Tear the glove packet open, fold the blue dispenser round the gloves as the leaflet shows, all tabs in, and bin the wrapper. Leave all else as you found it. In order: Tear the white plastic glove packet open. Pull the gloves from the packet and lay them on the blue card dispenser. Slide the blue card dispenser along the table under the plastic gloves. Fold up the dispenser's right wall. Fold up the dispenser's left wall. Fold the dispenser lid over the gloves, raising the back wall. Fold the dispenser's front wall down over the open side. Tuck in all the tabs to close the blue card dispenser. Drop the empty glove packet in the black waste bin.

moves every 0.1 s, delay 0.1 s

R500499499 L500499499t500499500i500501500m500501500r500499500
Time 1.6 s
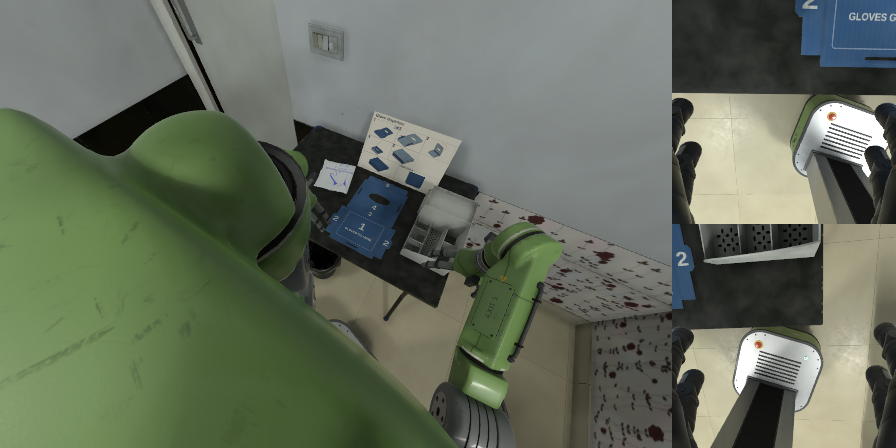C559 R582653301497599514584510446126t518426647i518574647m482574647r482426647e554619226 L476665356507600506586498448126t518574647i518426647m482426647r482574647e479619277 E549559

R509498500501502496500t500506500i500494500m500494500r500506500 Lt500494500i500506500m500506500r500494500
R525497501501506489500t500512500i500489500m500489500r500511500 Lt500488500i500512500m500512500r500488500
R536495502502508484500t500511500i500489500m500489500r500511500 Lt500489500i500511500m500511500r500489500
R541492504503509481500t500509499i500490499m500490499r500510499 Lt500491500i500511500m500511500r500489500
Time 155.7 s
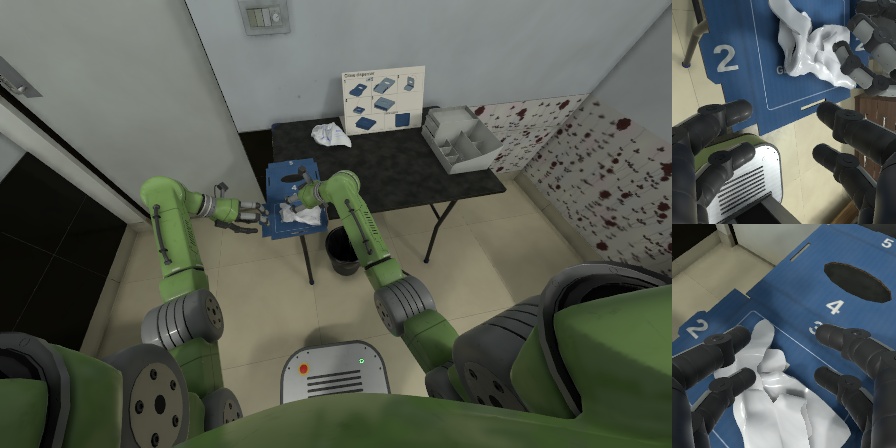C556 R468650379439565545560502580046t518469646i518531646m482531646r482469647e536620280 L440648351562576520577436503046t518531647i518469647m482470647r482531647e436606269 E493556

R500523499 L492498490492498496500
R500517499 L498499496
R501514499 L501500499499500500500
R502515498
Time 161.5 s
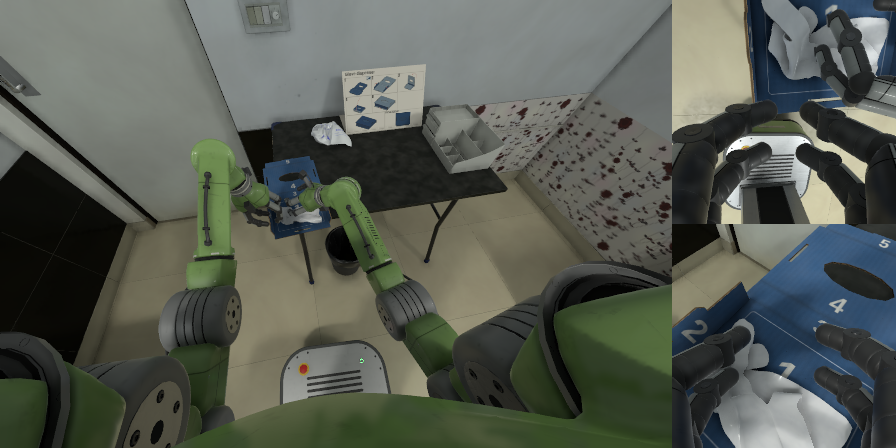C556 R468650377438563547561501580046t518469646i518531646m482531646r482455648e537621278 L451640351522597514595475519014t518518647i518488647m482484647r482517647e447600270 E493556

R512494458496512497500r500512498 L488505510517507499500t500495500i500505500m500506500r500494500
R513501454496514497500r500507499 L489507511517507499500t500495500i500505500m500506500r500494500
R513502453496514497500 L488507511517506500500t500495500i500504500m500506500r500494500
R513502453495514497500 L488507511518506500500t500495500i500503500m500506500r500494500
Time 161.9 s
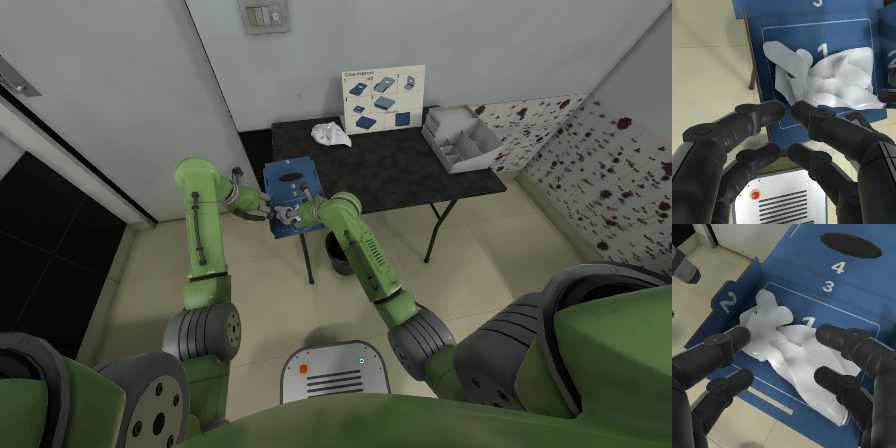C556 R473647360450567554574502567046t518469646i518531646m482531646r482468646e542621263 L445642357526590535596471502002t518511647i518494647m482491647r482510647e445608265 E493556

R513502453495514497500 L489507511518507499500t500495500
R513502453495514496500 L489508511517507499500t500498500i500502500m500503499r500497499
R513502453495514496500 L488508512517507499500t500492497i500511495m500512494r500487494
R513502453495514497500 L488508512518507499500t500495498i500507497m500508497r500491497
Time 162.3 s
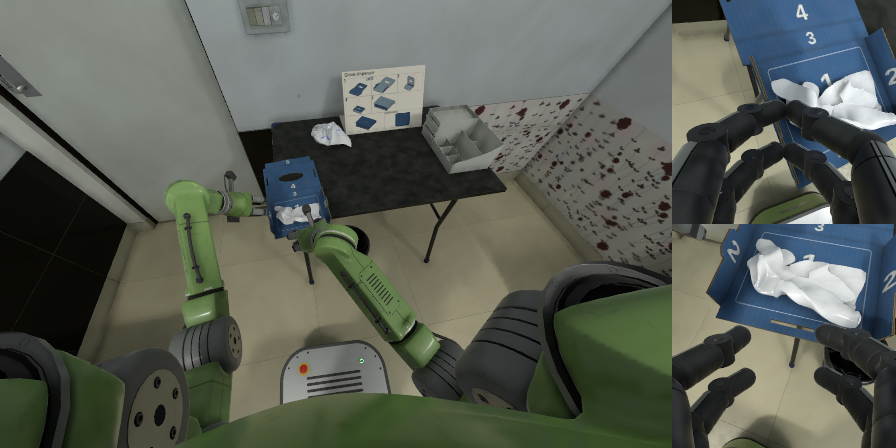C556 R479648339465573558587502550046t518469646i518531646m482531646r482469646e551619249 L440645363532578554595472485000t518508647i518494648m482494648r482507648e444616260 E493556

R513502453495514497500 L488507511518506499500m500507497r500492497
R513503453495514497500 L488507511518506499500t500496498i500506497
R512502457496513497500 L488507512517506499500r500493497
R509501473497509497500e508494501 L488507512517506499500i500506497m500507497e493527504
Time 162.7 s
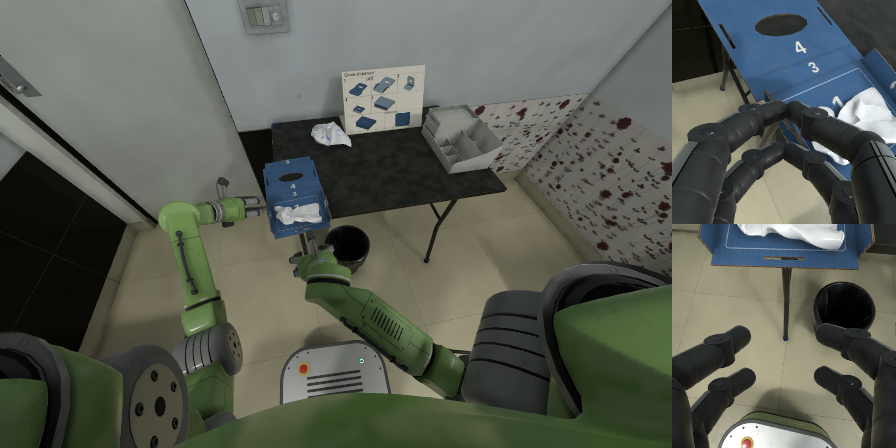C556 R485649319480578559595501531046t518469646i518531646m482531646r482469646e561615243 L435647369540561568592476468000t518507647i518495647m482494648r482506648e442623258 E493556

L489508511517507499500
L489508512518507499500t500497498
L488508512517507498500i500505497m500506496r500494496
L488507511517507499500
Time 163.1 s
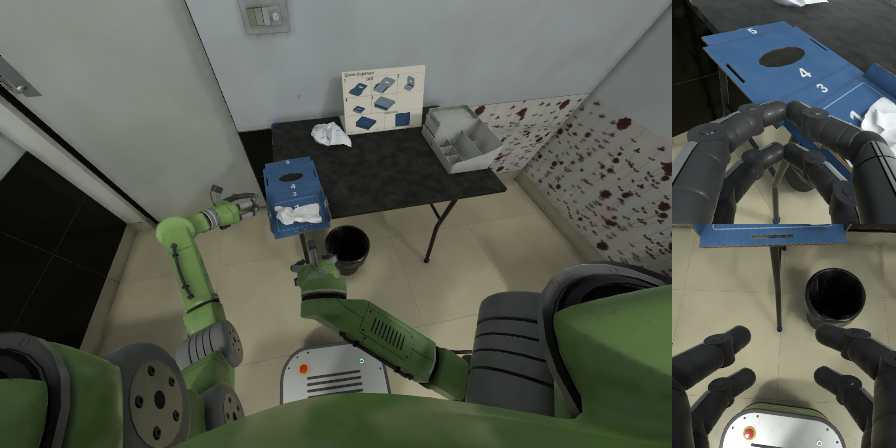C556 R487649315485580559597500526046t518469646i518531646m482531646r482469646e563614243 L429651376550539578586486452000t518508647i518495647m482494647r482506647e438631261 E493556

L488507511518506499500i500505498m500506497r500494497
L488507512517506499500i500505498
L489506512516506499500m500505498r500495498
L493504507510503500500i500505498
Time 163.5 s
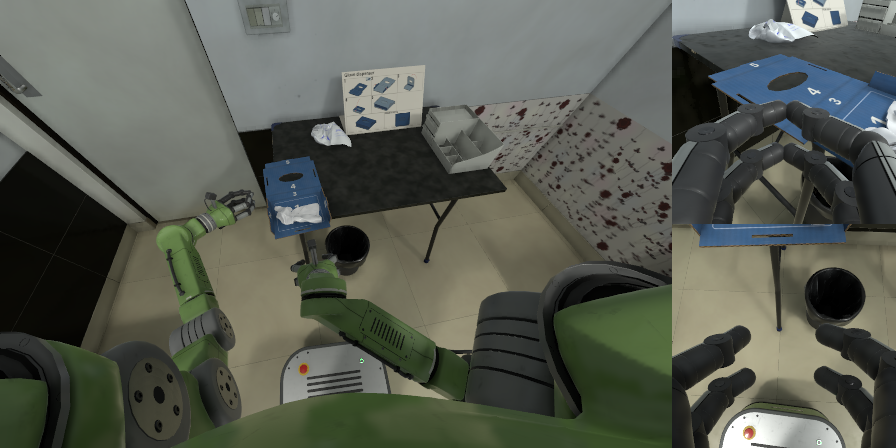C556 R487649315485580558597500526046t518469646i518531646m482531646r482469646e563614243 L425653381557520580582497442000t518508646i518495647m482494647r482506647e433632266 E493556

hold
hold
L502498498500500500500t500497499
hold
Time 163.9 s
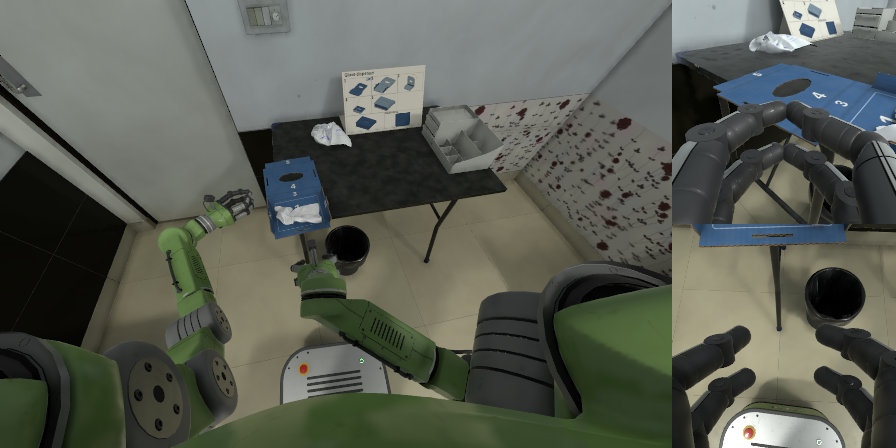C556 R487649315485580558597500526046t518469646i518531646m482531646r482469646e563614243 L423654382558515580581500441000t518508646i518495647m482494647r482506647e430632269 E493556

Li500504498
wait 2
R501500500 Lt500498498
Lm500504497r500496497
Lm500504498
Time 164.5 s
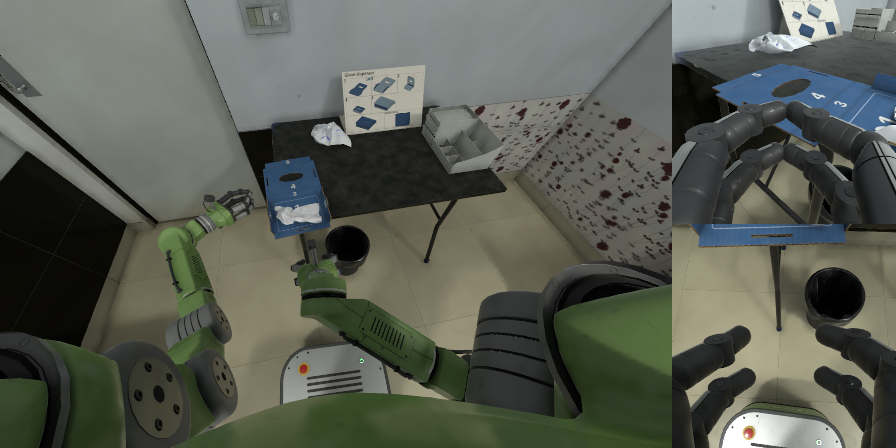C556 R487649315485580558597500526046t518469646i518531646m482531646r482469646e563614243 L424653382559515580581500441000t518508646i518495646m482494647r482506647e430632269 E493556

Lm500504498r500496498
hold
B504501500
B514504500
B527508499
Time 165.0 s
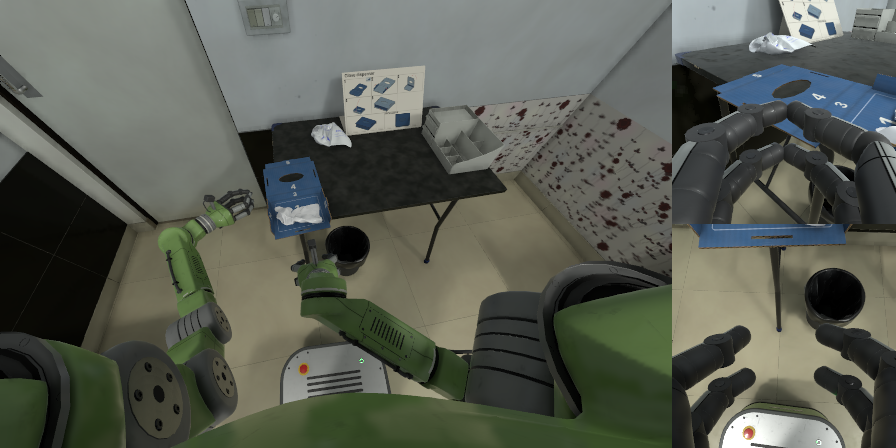C556 R487649316485579559597500526046t518469646i518531646m482531646r482469646e563614244 L423653383559515580581500441000t518508646i518495646m482494646r482507646e430632270 E493556

B539511499
B546512499
B548513499
B543512498
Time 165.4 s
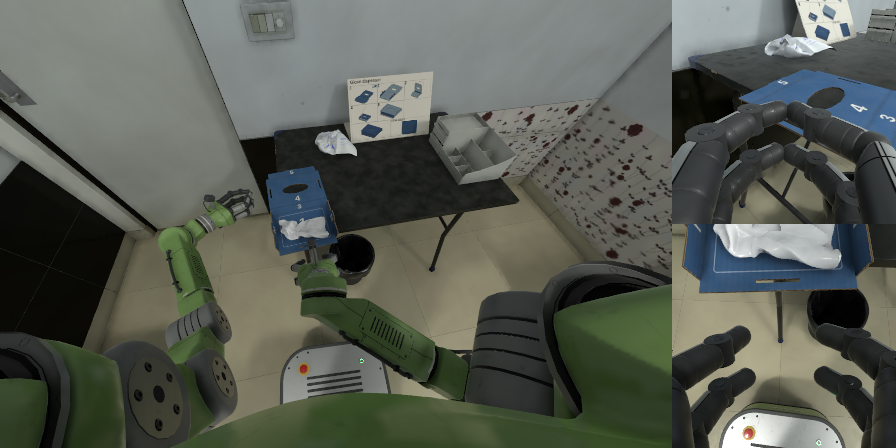C556 R487650315485580558597500526046t518469646i518531646m482531646r482469646e564614240 L424654382559515580581500441000t518508646i518495646m482494646r482506646e431632267 E493556

B533509499
B519505500
Lr500496498
hold
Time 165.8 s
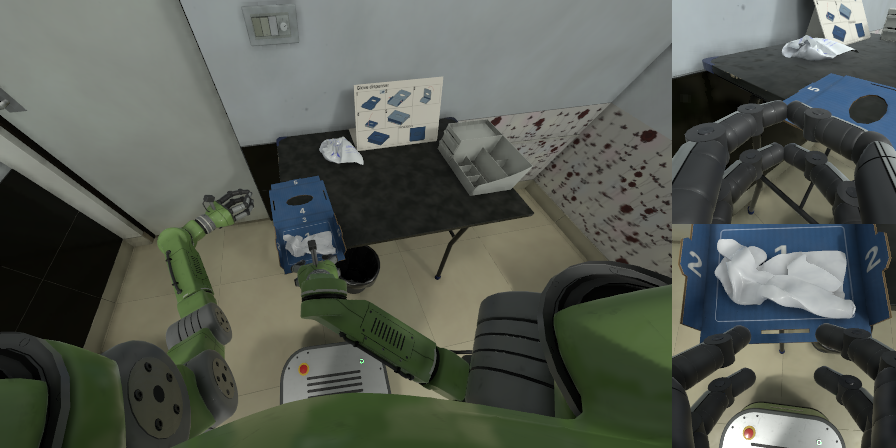C557 R487650314485580558597500526046t518469646i518531646m482531646r482469646e565614241 L424654381559515580580500441000t518508646i518495646m482494646r482506646e431632267 E493556

hold
hold
hold
hold
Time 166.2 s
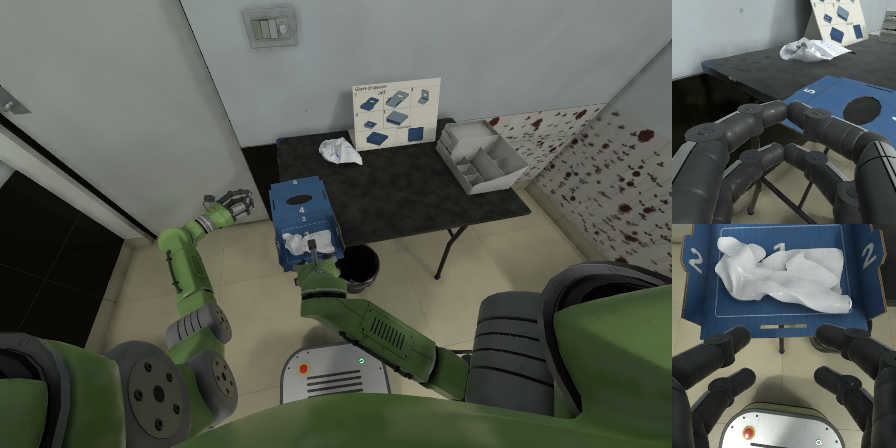C556 R487649315485580559597500526046t518469646i518531646m482531646r482469646e563614244 L423653382559515580581500441000t518508646i518495646m482494646r482506646e430632270 E493556

Lm500503498
hold
hold
hold
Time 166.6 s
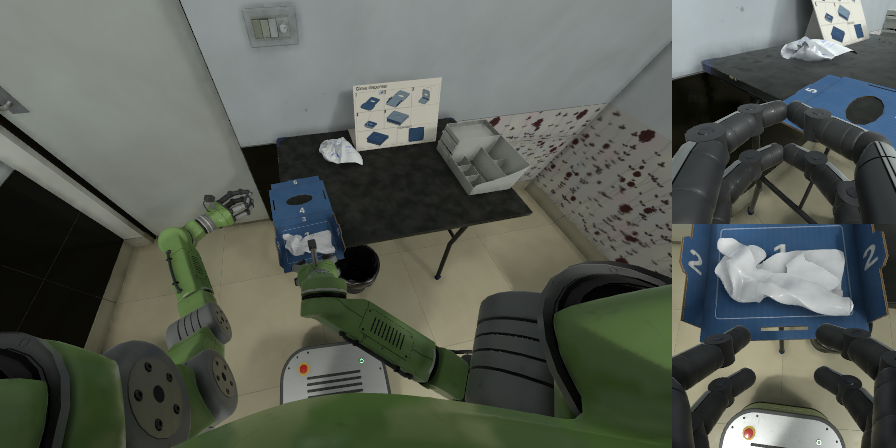C556 R487649315485580558597500526046t518469646i518531646m482531646r482469646e563614243 L424653382559515580581500441000t518508646i518495646m482493646r482506646e430632269 E493556

R499511505 L505514506e498492507
R498523510 L510529511
R498525513 L512534512
R498522513500499501500 L512534512
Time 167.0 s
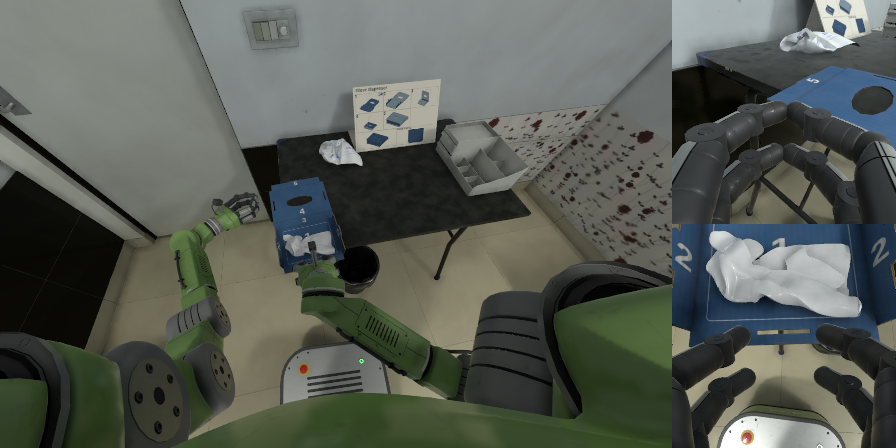C556 R486657318485580558597499526046t518469646i518531646m482531646r482469646e562616243 L426663385559515579580500440000t518508646i518495646m482493646r482506646e429631273 E493556

R498512514 L512532512
R497504514 L511531511
R496500515 L507519507
R496500516
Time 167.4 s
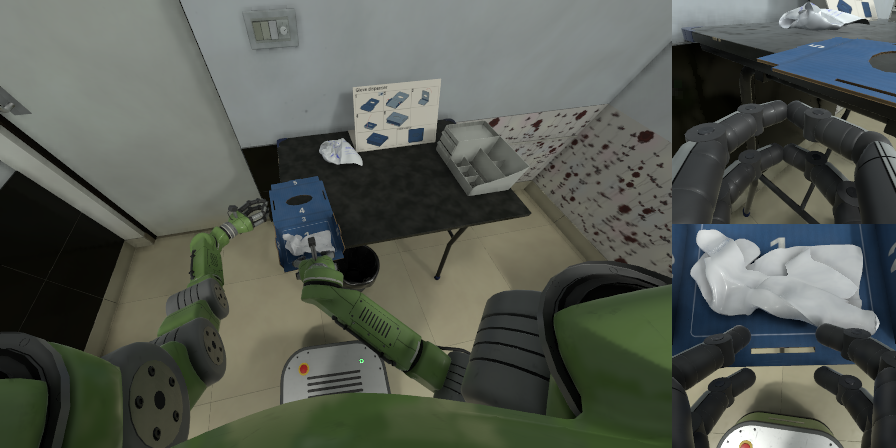C556 R485662325484580558596500526046t518469646i518531646m482531646r482469646e558619244 L431677390559514579580500440000t518508646i518495646m482493646r482506646e427628282 E493556

R496500515
R496499514
R496497514
R497497515 Lt500498499
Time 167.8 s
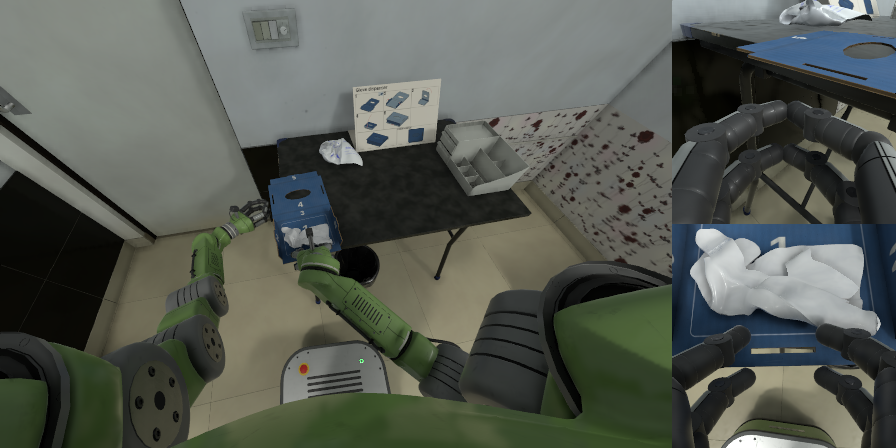C556 R482662332484580558596500526046t518469646i518531646m482531646r482469646e553620247 L431677391559515580581500441000t518508646i518495646m482493646r482506646e426628283 E493556

R497497514
R498497511
R498494509 Lr500497499
R498491508
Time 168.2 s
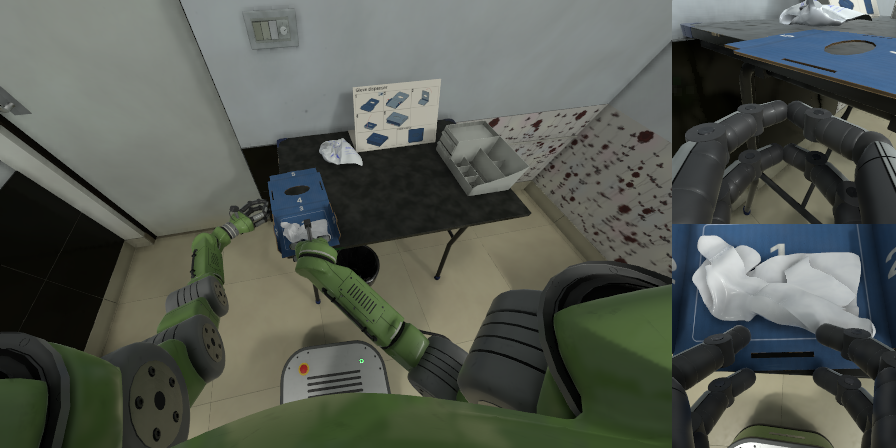C556 R481661338484580558596500526046t518469646i518531646m482531646r482469646e549620251 L431677391559515580581500441000t518508646i518495646m482493646r482506646e426628283 E493556

R500483504502498501500
R500478501504496502500
R500484502507492504500
R499493505509488505500
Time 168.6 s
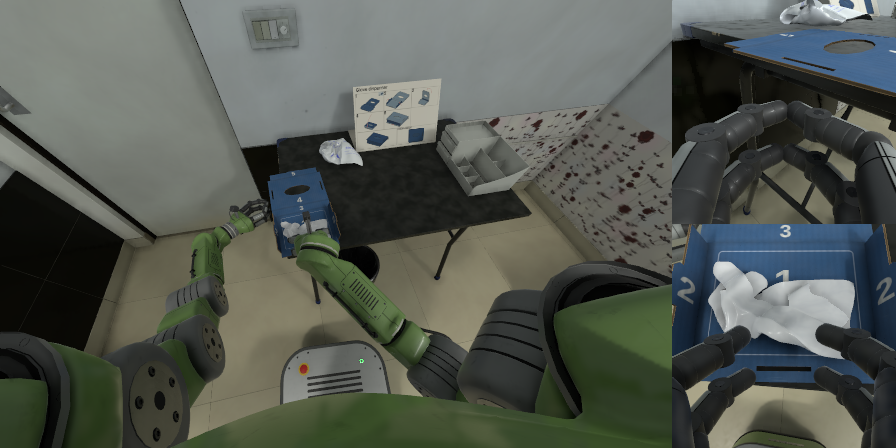C556 R480654340479577560595501531046t518469646i518531646m482531646r482469646e549619251 L431678391559515580581500441000t518508646i518495646m482493646r482506646e427628283 E493556

R500498507510487505500
R499499508511487506500
R499499508511487506500
R499499507511487506500
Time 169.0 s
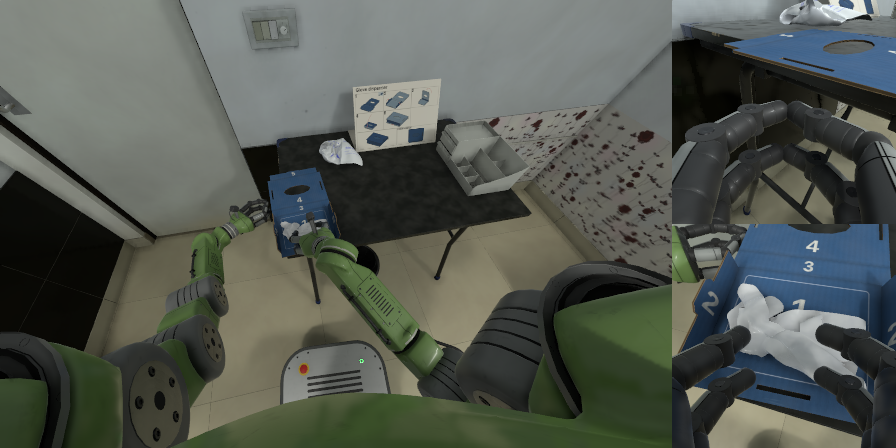C556 R479652343461565565587502549046t518469646i518531646m482531646r482469646e554622246 L431677391559515580581500441000t518508646i518495646m482493646r482506646e426628283 E493556

R499501507511487506500
R499504507511488506500
R500512505507492504500
R501520502
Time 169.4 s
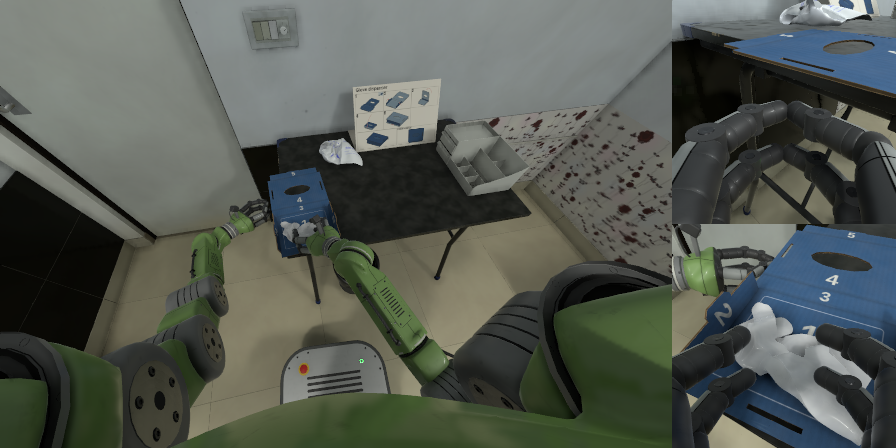C556 R478654347444551565576500565046t518469646i518531646m482531646r482469646e555626241 L431677391559515580581500441000t518508646i518495646m482493646r482506646e426628283 E493556

R501519500501499500500
R501513499
R501511498
R501513498
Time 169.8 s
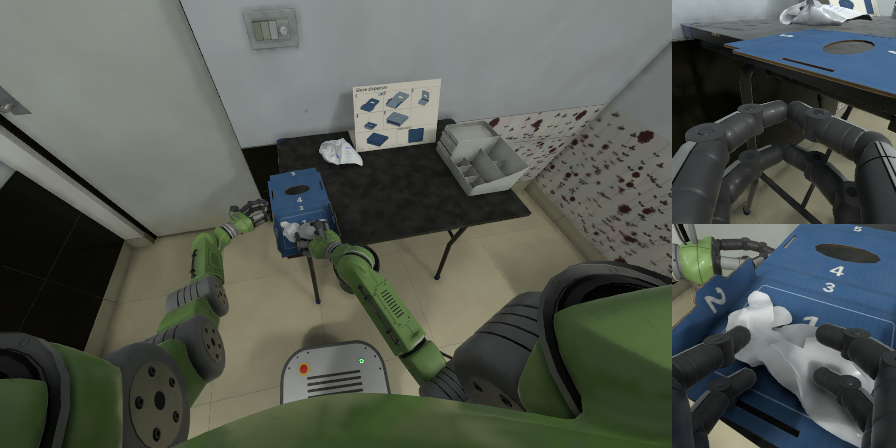C556 R478659348443549566575499566046t518469646i518531646m482531646r482469646e555627241 L431677391559515580581500441000t518508646i518495646m482493646r482506646e426628283 E493556

R501514498
R501513498498500500500 Lt500497499
Rm500501502
hold
L502500500
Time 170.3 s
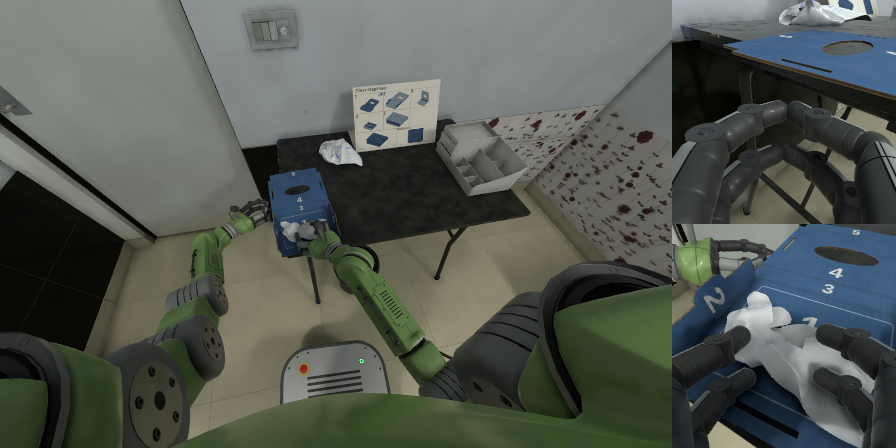C556 R478660348443548567576498565046t518469646i518531646m482530645r482469646e555628242 L431677391559515580581500441000t518508646i518495646m482493646r482506646e426628284 E493556

Rm500502502 L509500500
Rm500502503 L516501502
Rr500500501 L520501505
Rm500503503 L518498510
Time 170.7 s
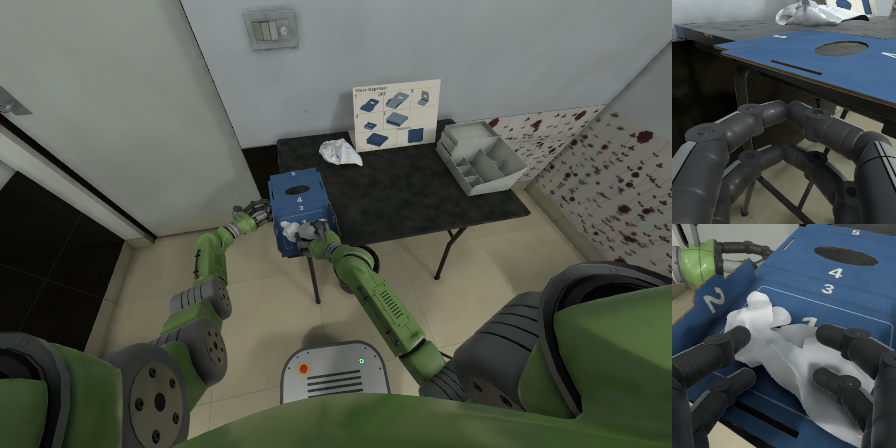C556 R478660348443548567576498565046t518469646i518531646m482530646r482469646e555628242 L435678391559515580581500441000t518508646i518495646m482493646r482506646e429629283 E493556

L512493512m500504499
L504487514500501501500
Rm500504502 L499485515501501504500t500498499
L498482516502502506500
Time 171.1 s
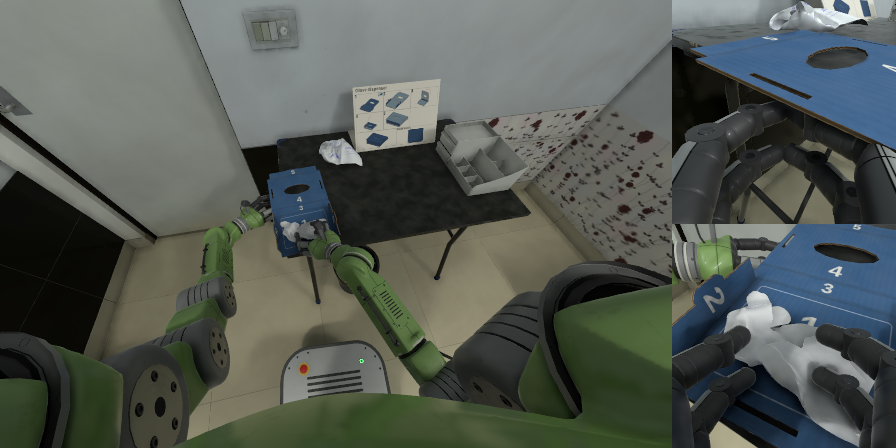C556 R478660348444548567576498565046t518469646i518531646m482530647r482469647e555628242 L440675396559515579580501440000t518508646i518495646m482493646r482506646e431628285 E493556

L500480516502503507500
Rr500500499 L503478514501503508500
L506476510501502509500
L509473506501502509500
